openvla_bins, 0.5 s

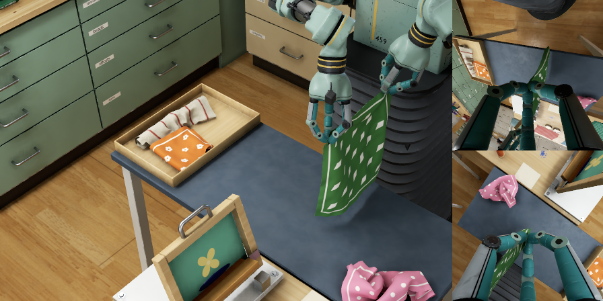R 222 -28 1579, 0 94 34, -79 -21 58, 0, tips 0 -10 144, 5 4 143, -5 4 143. L 380 -148 1703, -32 66 68, 94 32 12, 0, tips 0 11 145, 5 -4 142, -5 -3 143. Base. Camera 1324, -5 -75 -66

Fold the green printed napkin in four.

128 128 128 128 128 128 0 128 128 128 128 128 128 128 128 128 128 128 128 128 128 128 0 128 128 128 128 128 128 128 128 128 128 128 128
